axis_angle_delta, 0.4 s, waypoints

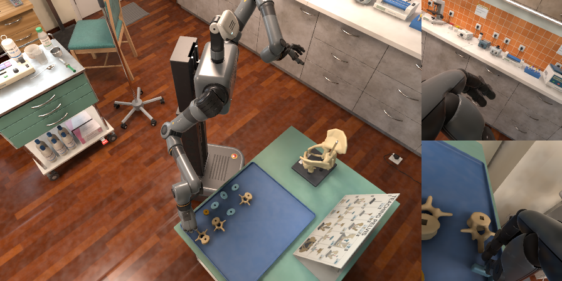R 56 -661 35, 2 2 -100, 40 -92 -1, 0, tips 14 40 121, 24 50 124, 6 44 66, -13 42 59. L 457 240 355, 86 2 -51, 3 -100 0, 72, tips 17 -2 123, 28 -91 124, 6 -90 125, -17 -91 121. Base. Camera 269 -1070 1389, -14 55 -82, 98 20 -3

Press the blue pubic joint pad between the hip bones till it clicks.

right position: 1.2 0.2 -0.2; rotation: 0.79 -0.59 0.18 0.1; thumb: 0.1 0.1 0.0; index: 0.0 -0.1 0.0; middle: 0.0 0.0 -0.2; ring: 0.0 0.1 -0.2
left position: 0.0 -0.1 0.0; gripper: 7.2; thumb: 0.0 0.0 0.0; index: 0.0 0.0 0.0; middle: 0.0 0.0 0.0; ring: 0.0 0.0 0.0
base: 0.0 0.0 0.0
